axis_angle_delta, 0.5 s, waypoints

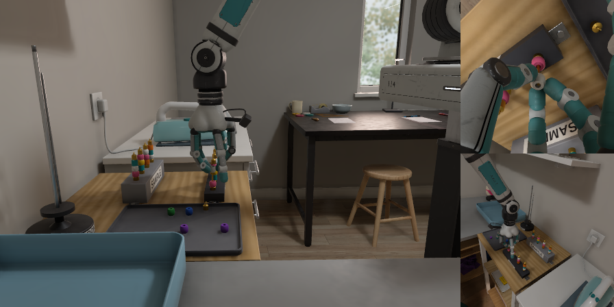R 560 -138 82, 0 0 -100, 99 -15 0, 12, tips 0 -13 146, 91 -29 145, 8 12 146, -8 11 146, -91 -30 145. Base. Camera 632 669 313, -14 -96 -24, -99 15 -2

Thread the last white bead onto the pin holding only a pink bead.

position: 0.0 0.0 -2.2; rotation: -0.20 -0.98 0.01 0.1; gripper: 1.3; thumb: 0.0 -0.1 0.0; index: 0.0 0.0 0.0; middle: 0.0 0.1 0.0; ring: -0.1 0.0 0.0; little: 0.0 0.0 0.0
base: -0.1 0.0 0.0
